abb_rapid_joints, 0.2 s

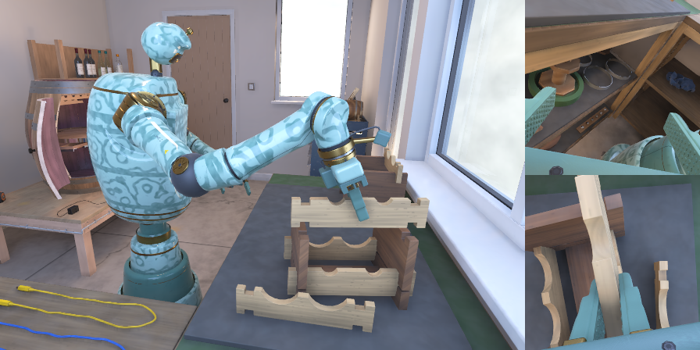R joints 60 53 -14 70 91 -119 -144, 567 -559 225, 41 -3 -91, -8 -100 0, 14. L joints -10 57 -23 107 140 -52 104, 315 202 -10, 21 -91 -36, -93 -30 20, 110. Torso joints 355. Base. Camera 321 -1137 487, 8 95 -30, 100 -8 1
T_ROB_R: MoveAbsJ [59.8,53.2,-13.7,70.0,91.2,-118.6,-144.0], vmax, fine, tool0;
T_ROB_R: g_MoveTo 14.4;
T_ROB_L: MoveAbsJ [-9.9,57.1,-22.5,107.0,140.3,-51.6,104.3], vmax, fine, tool0;
T_ROB_L: g_MoveTo 110.0;
Set_torso [355.0];
Set_base [0.0,0.0,0.0];

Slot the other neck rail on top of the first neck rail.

T_ROB_R: MoveAbsJ [56.4,53.4,-12.9,71.1,89.9,-115.5,-145.3], vmax, fine, tool0;
T_ROB_R: g_MoveTo 0.0;
T_ROB_L: MoveAbsJ [-10.0,57.1,-22.5,107.0,140.3,-51.6,104.3], vmax, fine, tool0;
Set_base [0.0,0.3,0.0];
